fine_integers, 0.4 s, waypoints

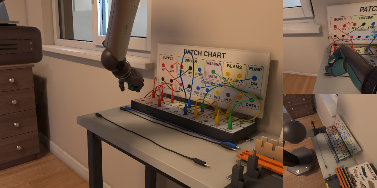R 533 101 96, 18 64 -74, 98 -18 8, 6, tips 15 32 124, 15 62 125, 7 43 74, -10 40 66, -22 39 59. Base. Camera -98 -701 332, 64 73 -25, 75 -66 1
53323,10134,9552,-19806,-17015,-8274,585,1470,3174,12408,1544,6216,12522,671,4301,7377,-1007,3996,6590,-2167,3893,5915,0,0,0

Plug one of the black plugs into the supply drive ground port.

52439,10644,3152,-18421,-17983,-6723,562,1453,3220,12408,1534,6187,12514,663,4343,7331,-994,3998,6509,-2143,3889,5926,-48,30,0
